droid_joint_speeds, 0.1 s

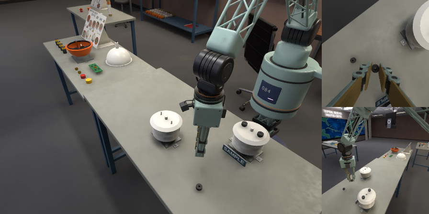R joints -9 45 95 0 39 53, 853 133 118, 1 0 -100, -69 -72 -1, 22. Torso joints 157. Camera 1276 478 729, -46 -64 -61, -81 58 -1

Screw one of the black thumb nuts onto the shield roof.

[0.19, -0.16, -0.01, -0.01, 0.21, -0.25, 0.90, 0.000]
